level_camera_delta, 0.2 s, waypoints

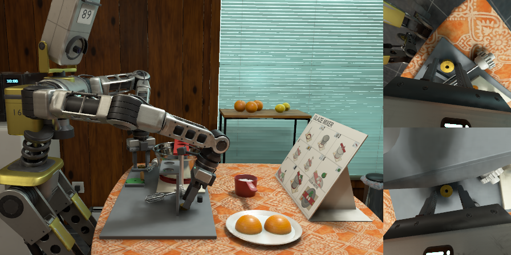R -9 427 1038, -43 90 -1, -3 0 100, 50. L -206 441 1441, 0 100 0, 90 0 44, 41. Base. Camera 1227, 0 19 98, 100 -1 0

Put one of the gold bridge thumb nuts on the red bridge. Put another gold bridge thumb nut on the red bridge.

R496507499501499499500 L500499500499501499500 B500500500
